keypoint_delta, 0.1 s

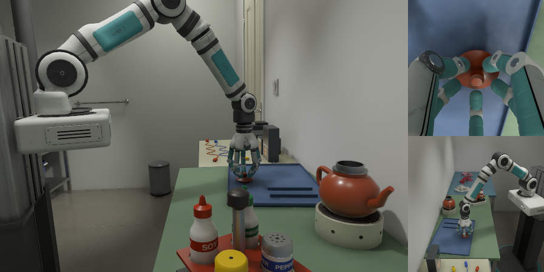R 139 308 971, 0 100 0, -55 0 84, 38, tips 0 -26 147, 25 -8 147, 16 22 147, -16 22 147, -27 -9 147. Base. Camera 348, -1 17 99, 100 4 0

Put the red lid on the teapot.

R500502500489500516510500483t500508499i491503499m493490499r505493499l512504499 B500500500
